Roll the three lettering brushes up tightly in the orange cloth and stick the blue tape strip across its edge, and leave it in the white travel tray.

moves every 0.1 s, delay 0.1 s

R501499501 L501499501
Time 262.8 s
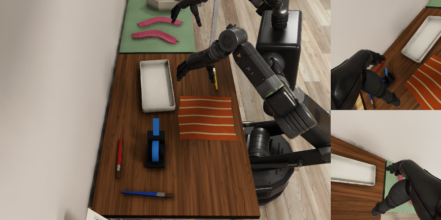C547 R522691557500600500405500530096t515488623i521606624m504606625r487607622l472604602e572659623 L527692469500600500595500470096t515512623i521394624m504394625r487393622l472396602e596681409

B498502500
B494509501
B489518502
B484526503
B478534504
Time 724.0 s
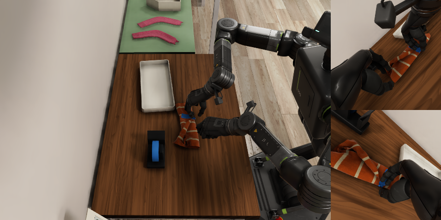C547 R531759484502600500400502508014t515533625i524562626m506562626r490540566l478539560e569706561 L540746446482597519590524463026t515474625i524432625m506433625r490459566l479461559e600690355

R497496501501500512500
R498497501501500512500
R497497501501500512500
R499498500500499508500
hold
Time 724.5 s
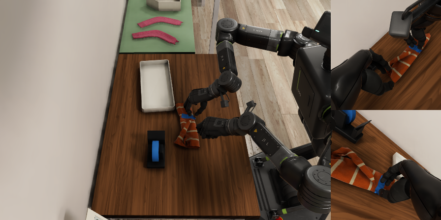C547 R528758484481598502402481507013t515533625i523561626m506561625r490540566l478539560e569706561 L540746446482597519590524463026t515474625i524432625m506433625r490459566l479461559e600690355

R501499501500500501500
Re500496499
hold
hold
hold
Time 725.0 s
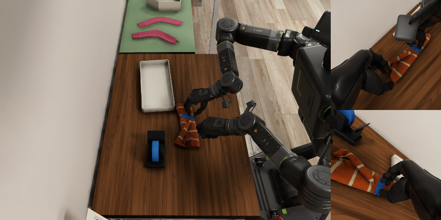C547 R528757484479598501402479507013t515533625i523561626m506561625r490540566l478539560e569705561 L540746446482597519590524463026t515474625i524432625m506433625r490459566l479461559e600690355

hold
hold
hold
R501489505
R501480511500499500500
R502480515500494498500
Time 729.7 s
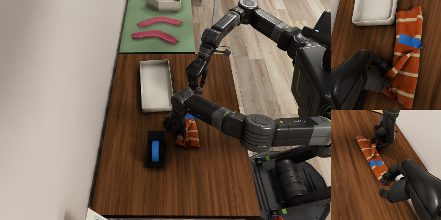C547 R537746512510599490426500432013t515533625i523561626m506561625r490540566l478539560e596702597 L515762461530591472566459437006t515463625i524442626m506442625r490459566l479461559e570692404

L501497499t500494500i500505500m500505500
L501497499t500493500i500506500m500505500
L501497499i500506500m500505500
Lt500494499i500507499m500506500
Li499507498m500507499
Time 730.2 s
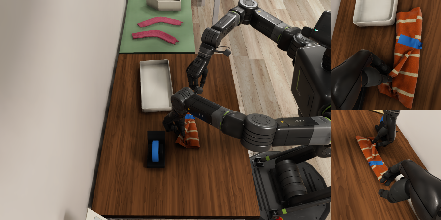C547 R537746512510599490426500432013t515533625i523561626m506561625r490540566l478539560e596702597 L515761461530591472566459437000t515459626i525448626m507447627r490459566l479461559e570692404

L501498499t501485496i498507498m499506497r500500499
Lt502476492i496510496m499510494r500500497l500500497
Lt502470488i496513495m498512492
Lr500500497
Lr500500497l501499498
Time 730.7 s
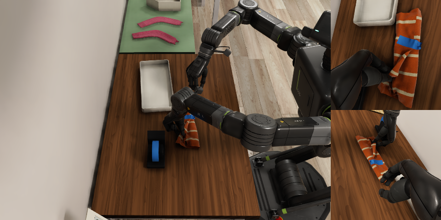C547 R537746512510599490426500432013t515533625i523561626m506561625r490540566l478539560e596702597 L515761461530591472566459437000t515458626i526450626m506447627r490459563l479461557e570692404

Li494512495l501499498
L502499499i494510496r500500497l501499498
L504497498504497504500r500500497l500500498
L506494496508493510500i495511495l500500498
L508493494510491513500r500499497l500500498
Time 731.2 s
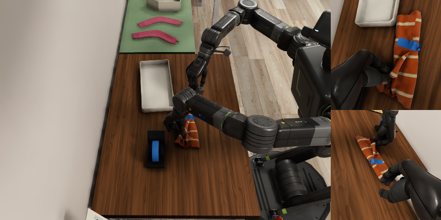C547 R536746512510599490426500432013t515533625i523561626m506561625r490540566l478539560e596702597 L515760460525594478572467439000t514457625i525450626m505447626r490460559l479460553e572690398

L509493494510491513500l500499498
L509494495510491513500e514486473
L509494496510491514500r500499499l500499499
L510496496509491514500
L510497496508490513500r500499499
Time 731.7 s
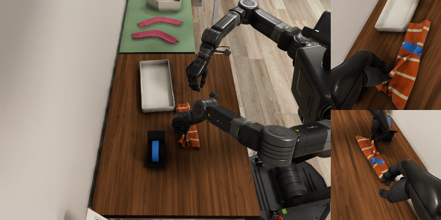C547 R537746512510599490426500432013t515533625i523561626m506561625r490540566l478539560e596702597 L519758459501600498586498449000t514457625i526450626m505446626r490458557l478458551e579683384

L511499496508490513500r499499499
L510498496507490514500
L508499497506492512500
L506498498505494509500
L503499499503496505500
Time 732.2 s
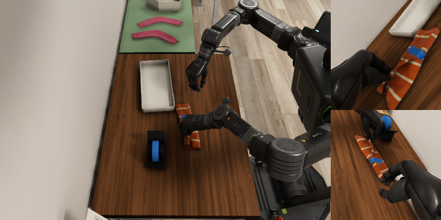C547 R537746512510599490426500432013t515533625i523561626m506561625r490540566l478539560e596702597 L522757458480598508590522463000t514457625i526450626m505446626r490457556l478458551e583688375

L502499499
L501499499
hold
hold
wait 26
L505501500502496507500
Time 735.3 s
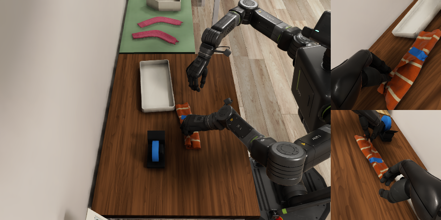C547 R537746512510599490426500432013t515533625i523561626m506561625r490540566l478539560e596702597 L523757458478597509591524465000t514457625i526450626m505446626r490457556l478458551e583689375

L509502501504493514500
L511502502505491516500
L511502502505491516500e495526503
L511504502504492517500e494525506
L511505501503493517500
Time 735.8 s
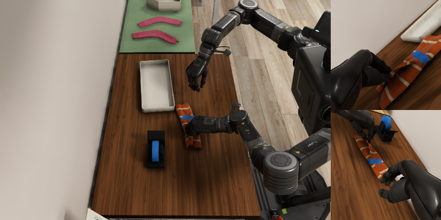C547 R537746512510599490426500432013t515533625i523561626m506561625r490540566l478539560e596702597 L526759459451587511584550481000t514457625i526450626m505447626r489457556l478458551e581702374

L511505501503493517500
L511505501503493515500
L508503500502495510500
hold
hold
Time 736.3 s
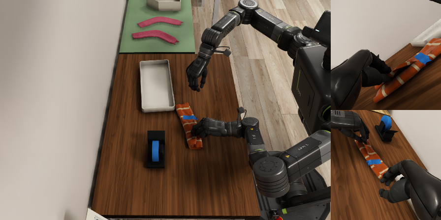C547 R536746512510599490426500432013t515533625i523561626m506561625r490540566l478539560e596702597 L530760459433574508573567491000t514457625i526450626m505447626r490457556l478458551e579713378

hold
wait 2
L502500500501499503500
L504501501501497507500e496509509
L505502501501495508500e494511513
L504501501501495507500
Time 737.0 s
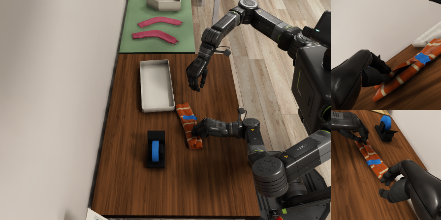C547 R537746512510599490426500432013t515533625i523561626m506561625r490540566l478539560e596702597 L530761459429570507569572493000t514457625i526450626m505447626r489457556l478458551e578716381

L502499500500497505500t503482493i496506497m501508495r500501502l500501501
L500497499t502499498i499496500m501498498r500501503l501503503
L498496499t501511499i500487501m501492499r500502508l501502507
L498496499t501513499i499489499m501492499r500501505
L498496500t500513499i499490499m501492500
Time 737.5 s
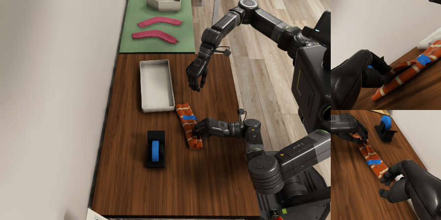C547 R537746512510599490426500432013t515533625i523561626m506561625r490540566l478539560e596702597 L530760459425566505565576496003t515461624i525442626m506442625r490459561l479461556e577718383

L499496500t500506500i499497499m500497500r500500502l500500502
L505496499
L512497498t500500501r500500502l500500501
L515498498t500499500r500500502
L514497498500501499500i500501500e501499498
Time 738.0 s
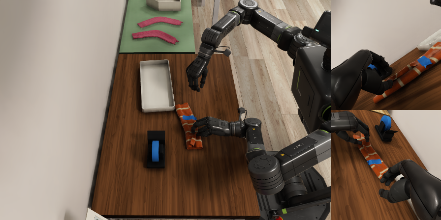C547 R537746512510599490426500432013t515533625i523561626m506561625r490540566l478539560e596702597 L532759459425566504565576496018t515470624i524437625m506437625r490459565l478461559e577718382

L514494495496503496500e502488492
L514491491492506492500e506477484
L513488488490508490500e511471477
L513487487489509489500e513466475
L512487486488510488500
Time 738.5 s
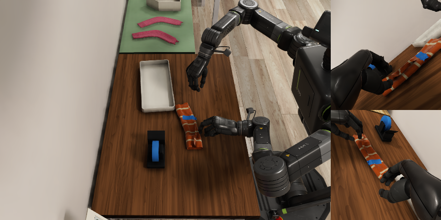C547 R537746512510599490426500432013t515533625i523561626m506561625r490540566l478539560e596702597 L539755455433574503573566481016t515469624i524438625m506437625r490460566l478461559e581706374

L511488485489510487500
L509488485492509487500
L507489484496509488500
L505489482500509488500
L504490481503509487500
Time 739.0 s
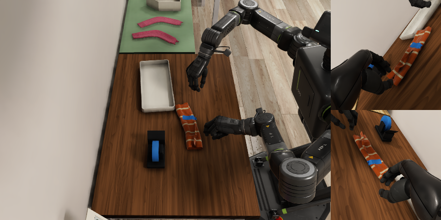C547 R537746512510599490426500432013t515533625i523561626m506561625r490540566l478539560e596702597 L545750447452588501580544459016t515469624i524438625m506437625r490460566l478461559e595692359

Re500500500 L502490481504509486500e538482475
L501490481504509487500
L501489481504509487500e531487484
L501490483505509488500e526493487
L501492489504505492500
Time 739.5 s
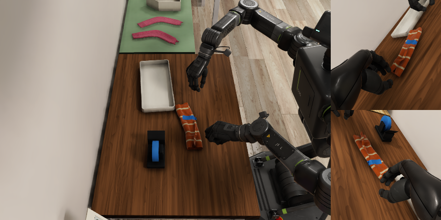C547 R537746512510599490426500432013t515533625i523561626m506561625r490540566l478539560e596702597 L546746438476596514581528448016t515469624i524438625m506437625r490460566l478461559e612685349

L501497496501502497500
hold
hold
hold
hold
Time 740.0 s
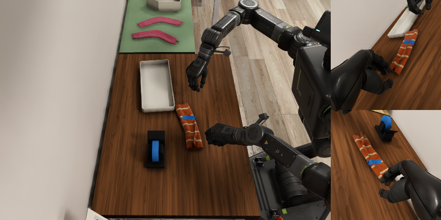C547 R537746512510599490426500432013t515533625i523561626m506561625r490540566l478539560e596702596 L546745436481597516580525446016t515469624i524438625m506437625r490460566l478461559e614685349

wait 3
L497500506499494496500t500507500i500493500m500494500
L492501512497487492500t500512500i500488500m500488500
L489501515496484491500t500517500i500483500m500483500
L488501515496484491500t500518500i500482500m500482500
L489501514496485491500t500517500i500484500m500484500
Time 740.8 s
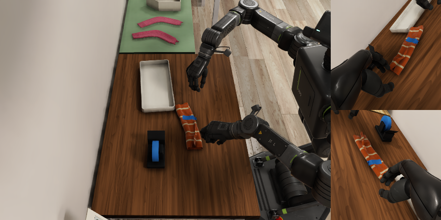C547 R536746512510599490426500432013t515533625i523561626m506561625r490540566l478539560e596702596 L543746441489599510591514460043t515482624i524424625m506423625r490460566l478461559e602679358

L489501514496485491500
L489501513496485492500e476485533
L489502513496485492500
R501499500 L490503512496485491500
L491505511497486492500
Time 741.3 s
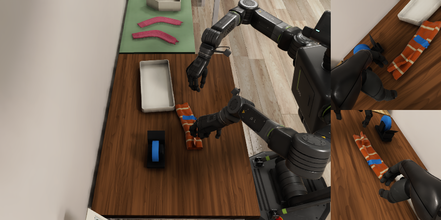C547 R537746512510599490426500432013t515533625i523561626m506561625r490540566l478539560e596702597 L537747447504600502599496487070t515496624i524411625m506411625r490460566l478461559e589673375

L491510511498491495500
L492515510
L493518508
L496519506e491507511
L501517504e494505507
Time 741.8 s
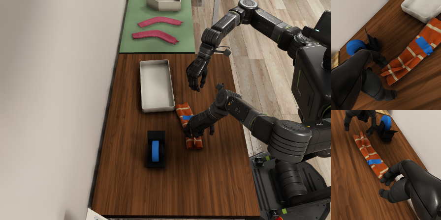C547 R536746512510599490426500432013t515533625i523561626m506561625r490540566l478539560e596702597 L533755453511599500599489498071t515496624i524411625m506411625r490460566l478461559e582676385

L506512502
L510507500
L512504499
L513501499
L514500500
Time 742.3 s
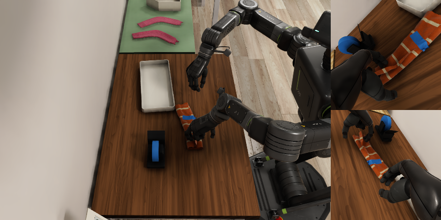C547 R537746512510599490426500432013t515533625i523561626m506561625r490540566l478539560e596702597 L536760454510599500599490498071t515496624i524411625m506411625r490460566l478461559e581677385

L514499501
L513499500
L514498500
L514497500
L512492499
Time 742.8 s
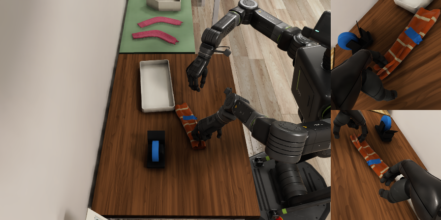C547 R536746512510599490426500432013t515533625i523561626m506561625r490540566l478539560e596702597 L543760454510599500599490498071t515496624i524411625m506410625r490460566l478461559e582676383

L511487498
L508485493501505503500e511492488
L506486488503510506500e517494477
L504487484504514508500
L502489482504515509500
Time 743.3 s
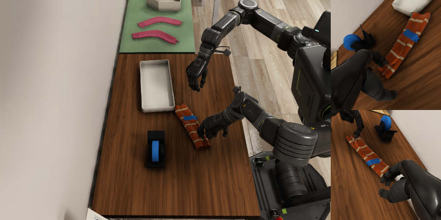C547 R537746512510599490426500432013t515533625i523561626m506561625r490540566l478539560e596702597 L547754451504600502599496488071t515496624i524411625m506410625r490460566l478461559e589673374

L501488481504516510500
L502488481504516510500
L502488482504515510500
L502488482504515509500
L502488481504516509500e533521470
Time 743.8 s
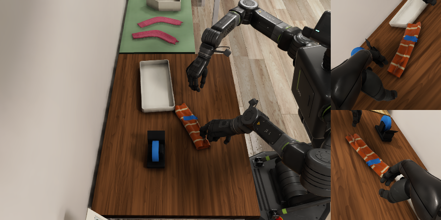C547 R537746512510599490426500432013t515533625i523561626m506561625r490540566l478539560e596702597 L547748442488599510591515461071t515496624i524411625m506410625r490460566l478461559e605680356

L501489482503515509500e531523473
L501493489502509506500e519517484
Le507506494
hold
hold
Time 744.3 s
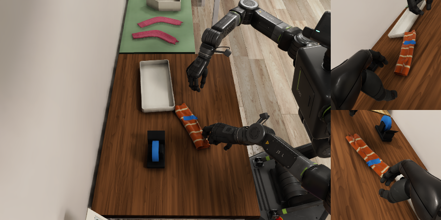C547 R537746512510599490426500432013t515533625i523561626m506561625r490540566l478539560e596702597 L547744436480597516580526446071t515496624i524411625m506410625r490460566l478461559e614686348

R499500491501503501500t500498500i500502500m500502500 L508499488500497500500t500496500i500504500m500503500
R496500481502507501500t500493500i500507500m500507500e485493488 L514497476500495501500t500490500i500510500m500508500
R496499476502508501500t500488500i500513500m500513500 L517496470500494501500t500487500i500513500m500512500e534519483
R495499477502508502500t500484500i500516500m500517500 L516497473500494501500t500489500i500506500m500511500e533522484
R495500478503508502500t500482500i500518500m500518500 L511498483t500496500i500505500m500505500e522515491
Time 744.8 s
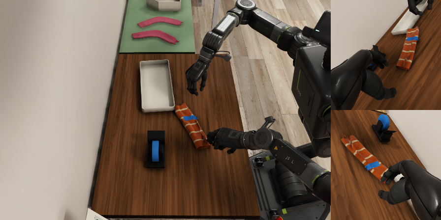C547 R535746505508599491421501439030t515524625i523570626m506570625r490540566l478539560e590700591 L552744427478596515584527452051t515486624i524421625m506420625r490460566l478461559e627694341

R494500478503508502500t500481500i500518500m500518500 Lt500498500m500503500e508504497
R494501479502508502500t500485500i500514500m500514500 Lt500498500i500503500r500500499
R494501479502508502500t500491499i500508499 Lt500499500i500501500r501500500
R495500479502508502500 Lt500498500i500501500m500501500
R496500478502508502500 Lt501500500i500499500r500500501
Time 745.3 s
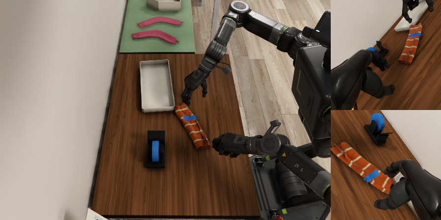C547 R531747493504600495412501452074t515502625i523591626m507592625r490540566l478539560e580697580 L553744424477596514585527454043t515482624i524425625m506424625r490460566l478461559e629695340

R496500478502508501500 Lt501500500
R495501479503508501500 Lt500501500
R495502480503508502500e485494473
R496504481502508502500e487495474 Lm500499500
R498508483 Li500501500
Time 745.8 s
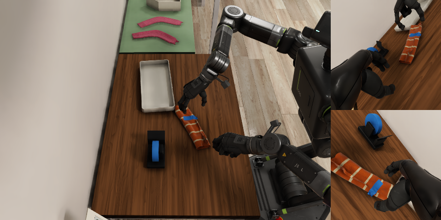C547 R528748482501600500406501465075t515502624i524592625m507592625r490540566l478539560e572695566 L554744424477596514585527454043t515482624i524424625m506425625r490460566l478461559e629695340

R500512486
R501515488
R501515490
R501510494
hold
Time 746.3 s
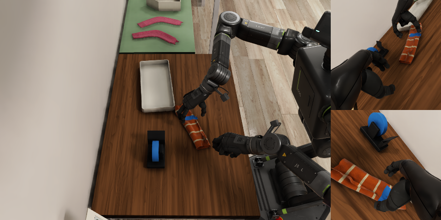C547 R527756474500600500405500468075t515502624i524592625m507592625r490540566l478539560e569699560 L554744424477596514585527454043t515482624i524425625m506424625r490460566l478461559e629695340

hold
hold
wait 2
L500499501
R501498502
hold
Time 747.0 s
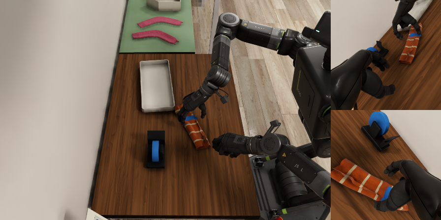C547 R527756474500600500405500468075t515502624i524592625m507592625r490540566l478539560e569699560 L553744424477596514585527454043t515482624i524425625m506424625r490460566l478461559e629695341

hold
hold
R501506501
R501512501
R501515500
R500513500
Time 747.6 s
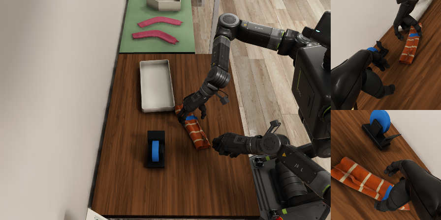C547 R527759474500600500405500468075t515502624i524592625m507592625r490540566l478539560e568701560 L553744424477596514585527454043t515482624i524425625m506424625r490460566l478461559e629695341

R501514500
R501513501e499504498 L501498501
R501508501e499501498
hold
hold
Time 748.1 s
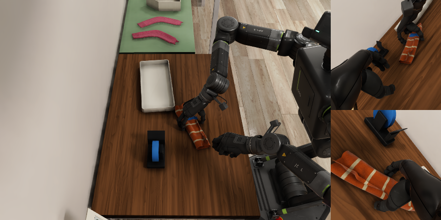C547 R527765474500600500405500468075t515502624i524592625m506592625r490540566l478539560e568703559 L553743424477596514585527454043t515482624i524425625m506424625r490460566l478461559e629695341

Rt500507500i500493500m500495500
Rt500512500i500488500m500489500
Rt500513500i500487500m500488500
Rt500512500i500487500m500488500
Rt500510500i500488500m500488500
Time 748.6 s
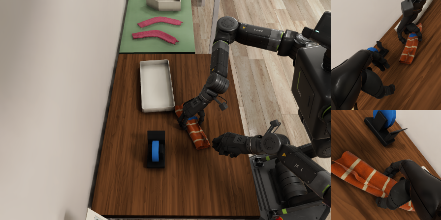C547 R527765474500600500405500468049t515515624i524578625m506580626r490540566l478539560e568703559 L553743424477596514585527454043t515482624i524425625m506424625r490460566l478461559e629695341

Rt500509500i500495500m500489500
Rt500504500i500495500m500494500
Rt501500500i500498500m500497499
Rt501505499i500496499m500495498r500500499l501501499
Rt501507499i500496499r500500497l501501497
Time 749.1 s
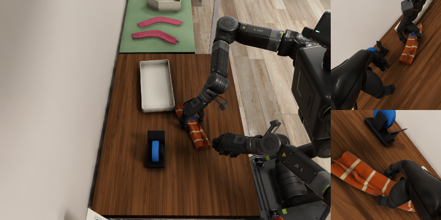C547 R527765474500600500405500468045t515514625i524573625m507574626r490540566l478539560e568703559 L553743424477596514585527454043t515482624i524425625m506424625r490460566l478461559e629695341

hold
Rr500500497
Rr500500497l500500498
Rt500508499l500500498
Rr500501497l500500498
Rl500501498
hold
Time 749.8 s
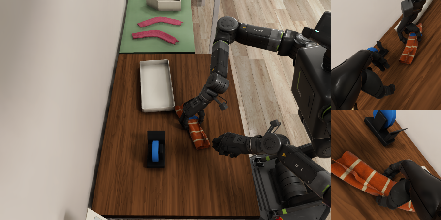C547 R527765474500600500405500468044t515514624i524573625m507574625r490541560l478540554e568703559 L553743424477596514585527454043t515482624i524425625m506424625r490460566l478461559e629695341

Rr500501499
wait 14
Rt500509499m499495499
Ri499496500r500501499l500500499
hold
hold
R501496501r499500499l500501499
R501493501
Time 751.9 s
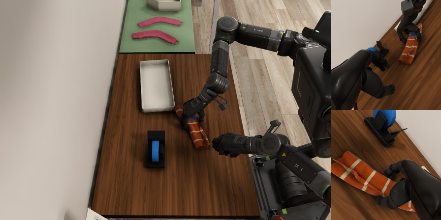C547 R527765474500600500405500468044t515514624i524573626m506574625r490542558l478541553e568703559 L553743424477596514585527454043t515482624i524425625m506424625r490460566l478461559e629695341

R501490501
R501489501
R502486501
R503484501
R503483501
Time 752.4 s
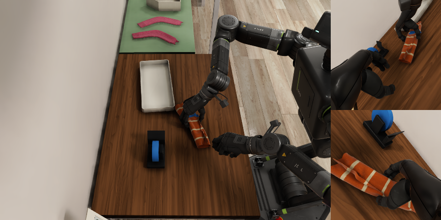C547 R528760474500600500405500468044t515514624i524573626m506574625r489542558l478542552e568700560 L553743424477596514585527454043t515482624i524425625m506424625r490460566l478461559e629695341

R503483501
R503482500
R503483500
R503489501
hold
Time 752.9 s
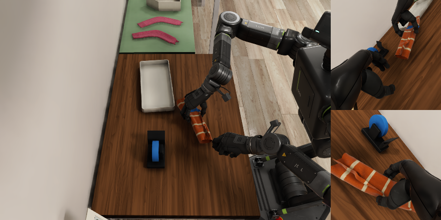C547 R529752474500600500405500468044t515514624i524573626m506574625r489542558l478542552e569697560 L553743424477596514585527454043t515482624i524425625m506424625r490460566l478461559e629695341

hold
hold
R493498515500502500500
R486497530500504500500e509497519
R482497538500504500500
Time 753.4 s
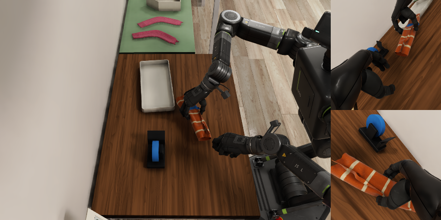C547 R526751480500600500404500471044t515514624i524573626m506574625r489542558l478542552e571696565 L553743424477596514585527454043t515482624i524425625m506424625r490460566l478461559e629695341

R483496537500504500500
R483498536500504500500
R482497535500504501500
R482498535500504501500
R482497535500504500500e510499515
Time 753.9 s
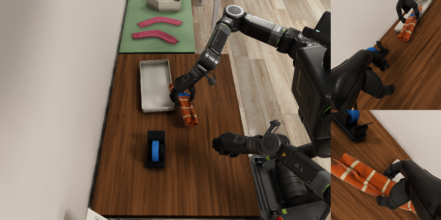C547 R516750499500600500403500477044t515514624i524573626m506574625r489542558l478542552e577698576 L553743424477596514585527454043t515482624i524425625m506424625r490460566l478461559e629695341

R482498534500504500500e508498511
R481498533500504500500
R481500532501503500500
R481500531500503501500
R480500530500503501500
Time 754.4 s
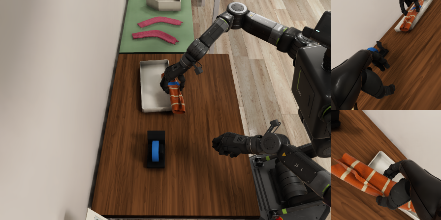C547 R505750516500600500401500484044t515514624i524573626m506574625r489542558l478542552e581698581 L553743424477596514585527454043t515482624i524425625m506424625r490460566l478461559e629695341

R480500531500503500500
R480500530500502500500
R481500530500503501500e501501502
R480500531500503501500
R480499531500503500500
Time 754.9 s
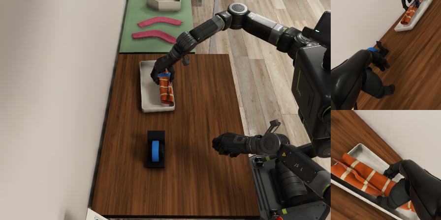C547 R494751533500600500401500489044t515514624i524573626m506574625r489542558l478542552e582700583 L553743424477596514585527454043t515482624i524425625m506424625r490460566l478461559e629695340

R480500530500503500500
R482500528
R489499518501501501500
R497498506500501501500
L501499500
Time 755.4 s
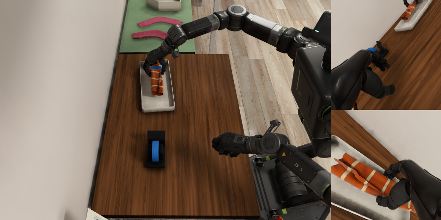C547 R486751544500600500400500492044t515514624i523573626m506574625r489542558l478542552e581702582 L553743424477596514585527454043t515482624i524425625m506424625r490460566l478461559e629695340

hold
R501499500
hold
hold
R501499499
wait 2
